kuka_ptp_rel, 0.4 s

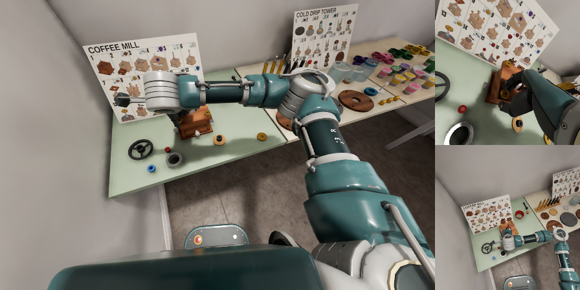R joints 87 14 -85 110 51 -97 91, 491 111 122, 1 1 -100, 100 1 1, 31, tips 17 26 125, 25 71 126, 7 73 127, -10 40 66, -21 39 59. Torso joints 566. Base. Camera 124 -3 514, 54 -4 -84, -7 -100 0

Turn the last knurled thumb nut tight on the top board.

PTP_REL {A1 -0.17, A2 -5.31, A3 0.14, A4 -8.25, A5 -0.88, A6 1.59, A7 -2.56}
GRIP(27.5)
SET_thumb({thumb_x -1.3, thumb_y -0.5, thumb_z 0.1})
SET_base({forward -0.1, left -0.5, turn_left -0.21})
